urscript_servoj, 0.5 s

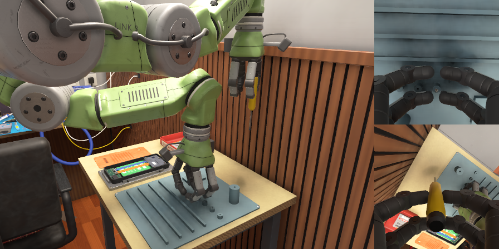R joints -12 36 36 46 105 165 -91, 627 -87 1061, 0 0 -100, -89 -46 0, 11, tips 19 -14 130, 18 13 131, -18 6 130, -18 -6 130. L joints -32 22 13 64 136 128 69, 486 -62 840, -7 1 -100, 14 99 0, 6, tips 18 11 131, 18 -11 131, -18 -11 130, -18 11 131. Torso joints 769. Base. Camera 116 -478 1218, 61 72 -34, 76 -65 0
servoj([-0.2025, 0.6258, 0.6304, 0.8091, 1.8269, 2.8790, -1.5883]) # right
rq_move(233) # right
set_thumb([0.019, -0.014, 0.130]) # right
set_index([0.018, 0.013, 0.131]) # right
set_middle([-0.018, 0.006, 0.130]) # right
set_ring([-0.018, -0.006, 0.130]) # right
servoj([-0.5557, 0.3804, 0.2263, 1.1138, 2.3750, 2.2306, 1.2001]) # left
rq_move(243) # left
set_thumb([0.018, 0.011, 0.131]) # left
set_index([0.018, -0.011, 0.131]) # left
set_middle([-0.018, -0.011, 0.130]) # left
set_ring([-0.018, 0.011, 0.131]) # left
set_torso([0.769])
set_base([0.000, 0.000, 0.0000])

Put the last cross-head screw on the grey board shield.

rq_move(255) # right
set_thumb([0.018, -0.006, 0.126]) # right
set_index([0.025, -0.001, 0.122]) # right
set_middle([-0.018, -0.005, 0.122]) # right
set_ring([-0.018, 0.006, 0.122]) # right
servoj([-0.5551, 0.3893, 0.2043, 1.1014, 2.4007, 2.1884, 1.2248]) # left
rq_move(246) # left
set_thumb([0.018, 0.009, 0.131]) # left
set_index([0.018, -0.008, 0.131]) # left
set_middle([-0.018, -0.009, 0.130]) # left
set_ring([-0.018, 0.009, 0.131]) # left
set_base([0.000, 0.000, -0.0001])
